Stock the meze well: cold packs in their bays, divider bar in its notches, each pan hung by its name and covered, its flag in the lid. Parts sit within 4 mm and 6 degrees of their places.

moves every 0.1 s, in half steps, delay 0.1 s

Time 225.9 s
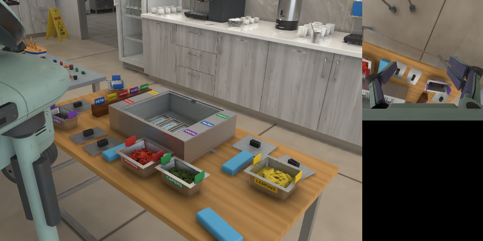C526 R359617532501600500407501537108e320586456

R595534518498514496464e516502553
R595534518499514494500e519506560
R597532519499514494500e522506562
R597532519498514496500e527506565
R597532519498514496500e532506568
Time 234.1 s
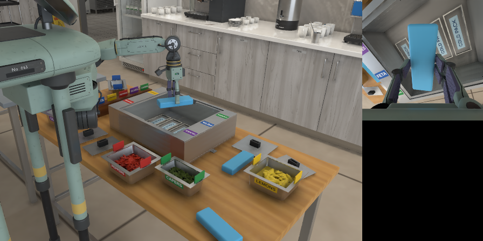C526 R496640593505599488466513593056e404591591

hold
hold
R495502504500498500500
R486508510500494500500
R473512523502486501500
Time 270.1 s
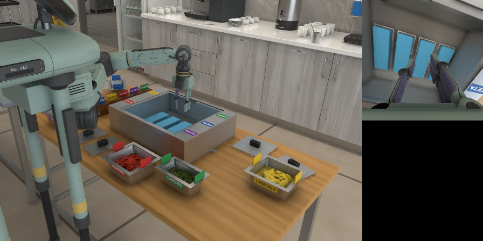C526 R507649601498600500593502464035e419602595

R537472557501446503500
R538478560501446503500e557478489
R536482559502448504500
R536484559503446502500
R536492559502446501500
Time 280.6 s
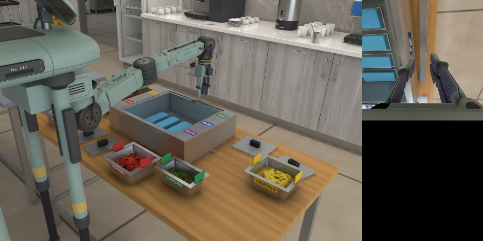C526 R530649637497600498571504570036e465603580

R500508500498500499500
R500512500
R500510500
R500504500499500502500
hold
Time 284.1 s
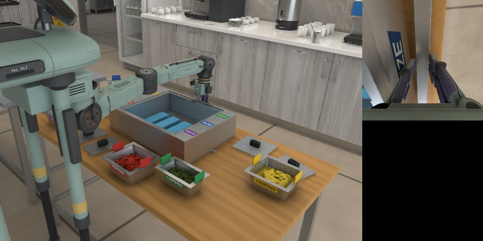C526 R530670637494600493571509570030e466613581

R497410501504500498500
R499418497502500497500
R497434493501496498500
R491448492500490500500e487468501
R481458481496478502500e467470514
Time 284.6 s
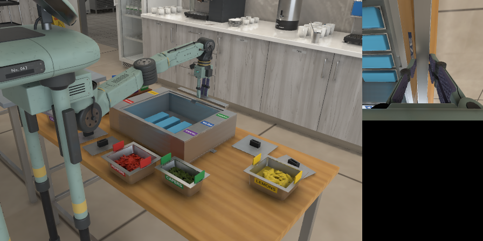C526 R529649636496600496570506572030e464603580

R470468469492466505500e448478526
R464474460493456503500e420482536
R460478455497450501500e404484538
R455480452497446501500e401488532
R456486450496446500500e409488523
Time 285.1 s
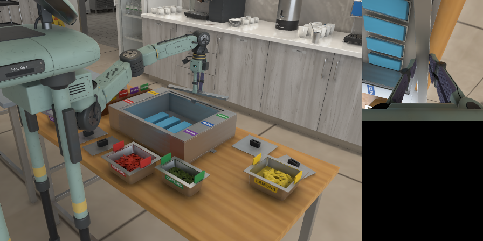C526 R520641627497600492538508592030e442597589

R458490451496446500500e418486516
R458490451497444501500e420490510
R456490453497446501500e427488506
R456494453497446501500e428484501
R458496451497446501500e426486497
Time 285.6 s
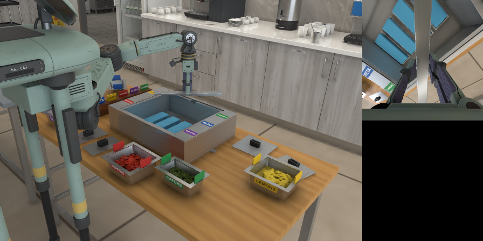C526 R508639614501600491488509599030e421593592

R458498451498446499500e431486496
R458502454498446499500e432484492
R458504454496448500500e438484489
R464508460497454501500e448488488
R469512466497460501500e454504494
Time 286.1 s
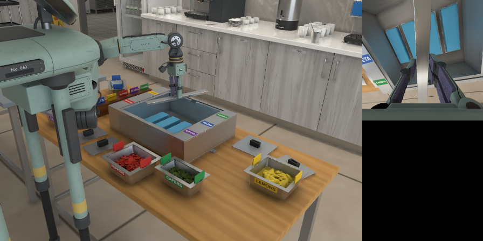C526 R497639602506599492442510581030e404589590

R478518474498472499500e465526503
R485524483498480499500e480528506
R492524490
R498516496
R500508500500500500500
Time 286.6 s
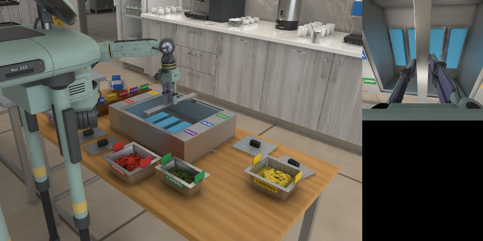C526 R492645597508599493427511568030e398594591

hold
hold
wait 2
R501506498
R501516498
R501522498
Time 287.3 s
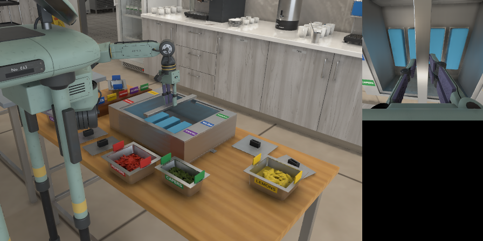C526 R492647597508599493427511568030e398595591

R498524499
R498522499
R498520499
R500524500
R500528500
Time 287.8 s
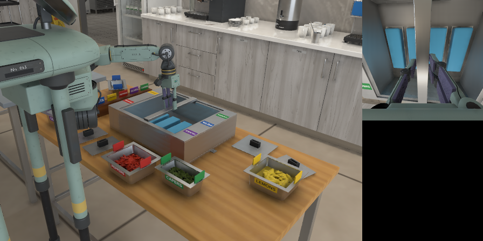C526 R492650597509599493427511568030e398597592

R500530500
hold
hold
R500516500e503496499
R498506499
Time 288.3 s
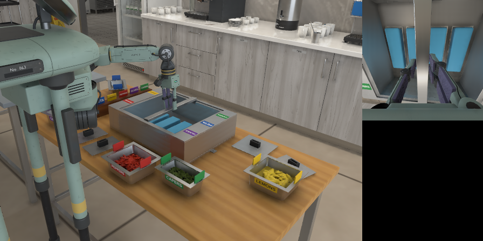C526 R492651597509599493427511568029e397597592

R497504498
R496504495
R494504494
R498500496
hold
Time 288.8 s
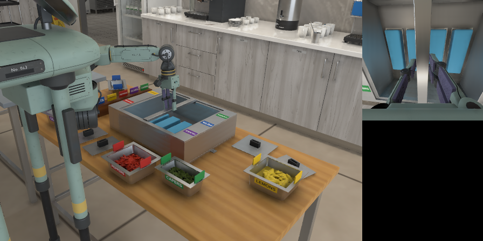C526 R492651596508599492427511568029e397597591

R498498499
R499500502500498500500
R500500504
R500500504500498500500
R498498503502496501500
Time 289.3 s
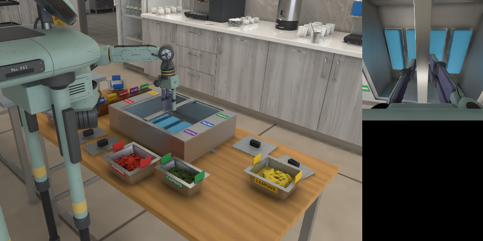C526 R492651596508599492427511567029e397597591

R500498500502498501500
hold
R503500499501502498500
R504500498
R503498495500502500500
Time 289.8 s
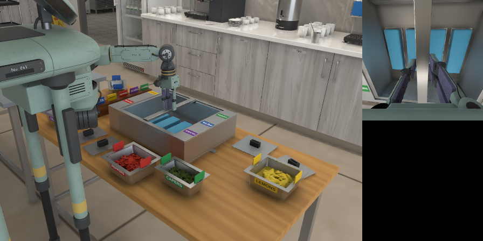C526 R492651596508599493427510568029e397597592

R502498497500502500500
R500498500
R499498502500496500500
hold
R501500498500496500500
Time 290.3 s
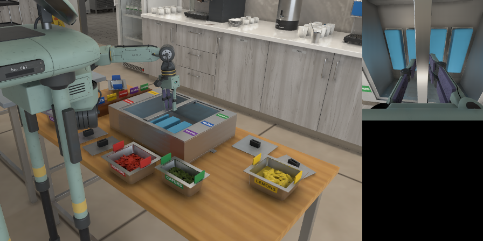C526 R492651596508599493427510568029e397596592

R502500497
R504500498498496499500
R501498498
R500498500
R499498502500500500500
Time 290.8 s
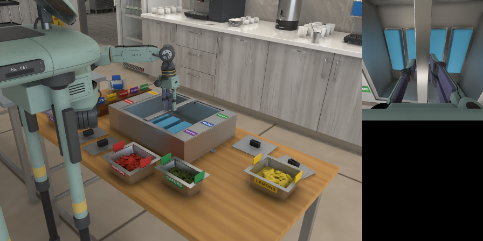C526 R492651596507599493427510568029e398597592

R498498503
R496500502500502500500
R496500502
R500498500
R501500498500500500500
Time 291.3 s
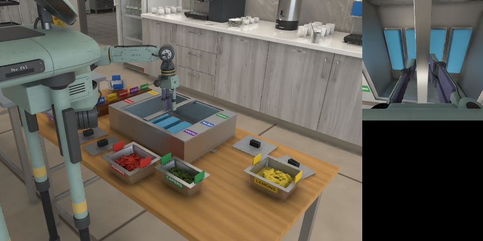C526 R491651597508599493427510568029e397597592

R502510497
R501520498
hold
R500504500
hold
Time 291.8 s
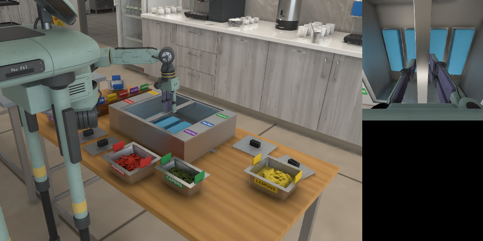C526 R492654596507599493427510568029e397598592

hold
R500502500501500498510
hold
R500502500
hold
hold
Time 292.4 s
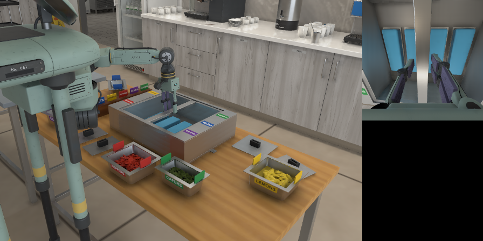C526 R492654596508599493427510568040e397599592

hold
R500490500e502488497
R500480500500500500484
R499470497
R503466492
R507466474
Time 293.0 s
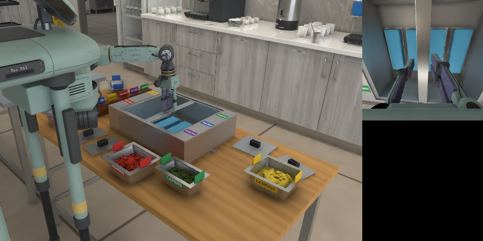C526 R492651596508599493427510568040e397596591

R512472451501500503500
R519478426e520468494
R524482411e528474497
R525486402502500501500e538502508
R527488399502500501500e547506509
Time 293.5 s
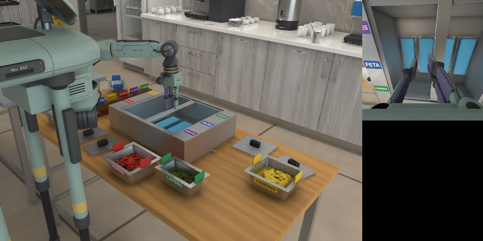C526 R495643581507600494427509568024e401590590

R527492399501500503500e551488502
R525492397501500503500e560494503
R527494396e571508505
R527496399499500502500
R526498400501500503500
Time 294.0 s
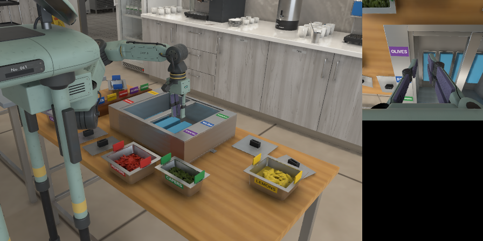C526 R503641550505600496427506568024e421589591

R527498396e589502491
R527500396e595508485
R528504397499500502500e593498477
R526504400501500503500e599506471
R527504396502500501500e603510466
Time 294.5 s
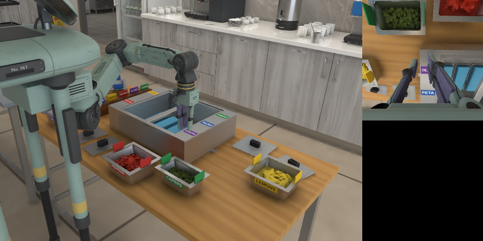C526 R510641522503600498427504568024e446589585

R527508396502500501500e596496455
R525510397e589490446
R526512400500500500500e594518446
R526516400499500502500e593522441
R522524414501500503500
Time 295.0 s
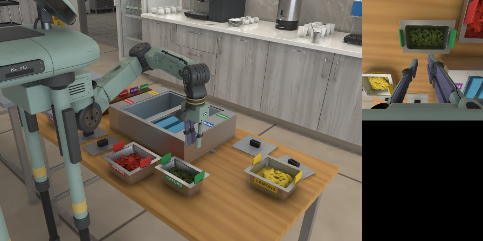C526 R516643494501600499427501568024e472591570

R519526426
R514530449
R509534468
R504528486
R500518496
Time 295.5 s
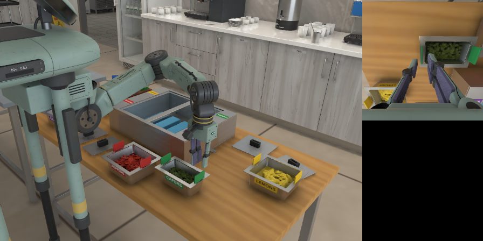C526 R520651479500600500426500568024e482593561

R500508500
hold
hold
hold
R500506500
R497514501
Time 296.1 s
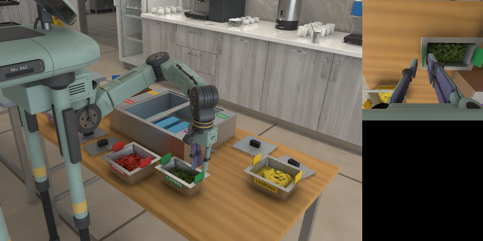C526 R520653479500600500426500568024e482594561

R497528501
R497536501
R500536500
R500530500502500501476e504506498
R500522500
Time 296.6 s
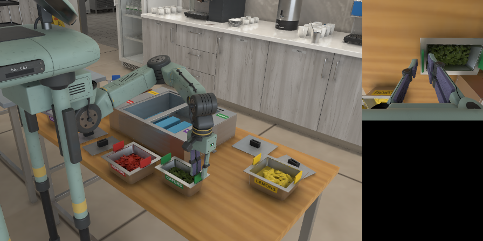C526 R520660479500600500426500568024e483597562

R500512500
R500506500
hold
hold
R500494500
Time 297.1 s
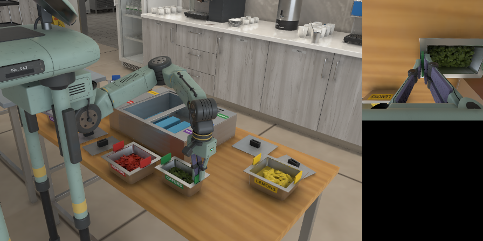C526 R520663479500600500427499568005e483598562

R500484500
R500468500
R500452500500500500500
R500430500
R501416503e491460492
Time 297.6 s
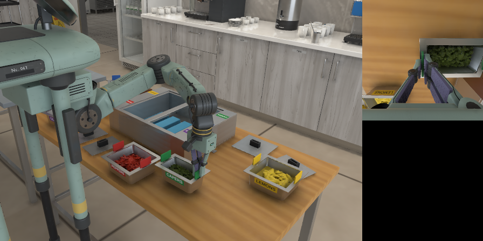C526 R520656479500600499426501568005e482594562

R501406510e484454495
R505400522e478456500
R509406541e473466509
R512416560e466474519
R515430576e464484527
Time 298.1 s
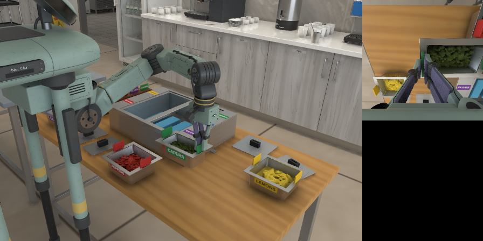C526 R521633484500600500427501568005e477586563

R516444586e463490528
R519458593e463498531
R520466598e464502529
R519476600503500502500e468504527
R520482603e469506525
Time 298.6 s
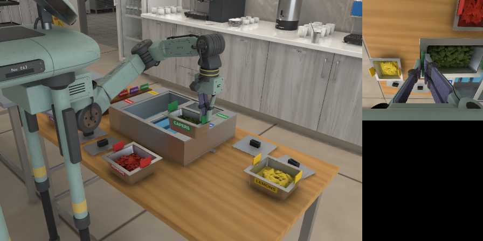C526 R526618510500600499427501568005e465585573

R521488604e473508523
R523492605e475510520
R521498604e479510518
R520502603e483512515
R521506604e487512513
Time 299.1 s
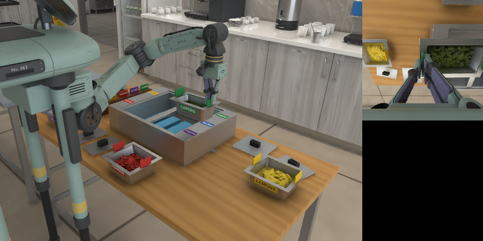C526 R532616539500600500427500568005e458588579

R521510604e487506509
R521512604503498502500e484486502
R521514601e488486500
R520518598
R520524598
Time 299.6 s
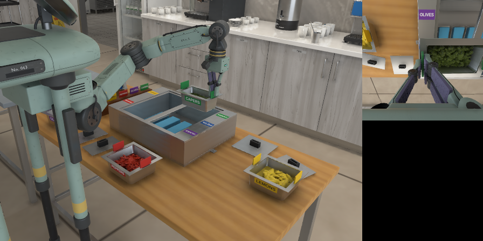C526 R538620566500600500427500568005e455589581

R519526588503500502500
R516526572e511510498
R513530551e508508498
R509530534
R505524515
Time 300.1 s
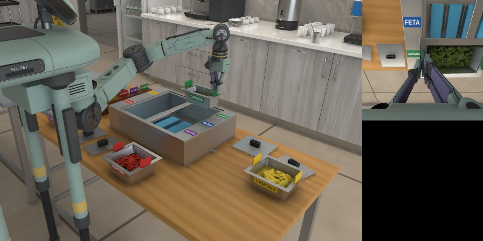C526 R543628586499600500427499568005e457593582

R502514501
R498506499
R500500500
R500498500
hold
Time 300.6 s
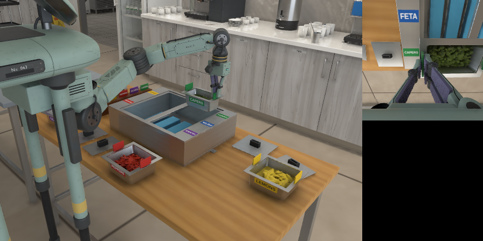C526 R543631587499600501427499568005e456595583

R500498500503500502500
hold
hold
R498496499
R498498499
R497506501
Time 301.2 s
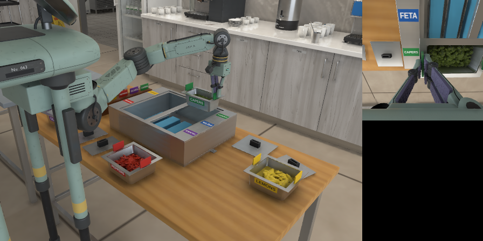C526 R543631587499600501427498568005e457594582

R497518501
R499536502
R500550500
R500554500e492524509
R498550499e490520508
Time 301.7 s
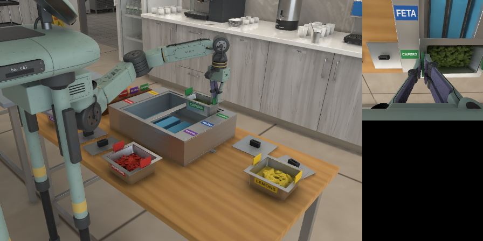C526 R543641587499600502427498568005e455600585

R498538499e497518505
R500528500e496512502
R500518500e497506501
R500512500e500506500
Re500502500
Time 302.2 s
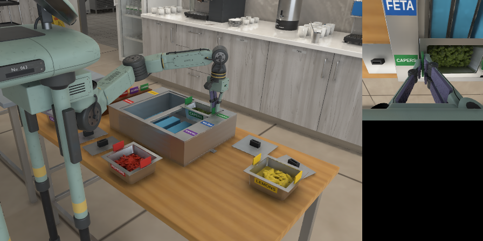C526 R543649587499600501427499568005e454603586

R500500500
hold
hold
R500500500501500498510
R500500500500500500509
R500500500500500500500
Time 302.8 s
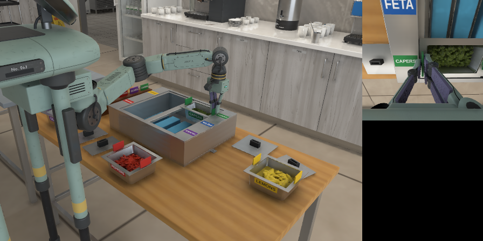C526 R543650587499600502426498568012e454604586

hold
hold
hold
R500490500
R498478499
R498462499
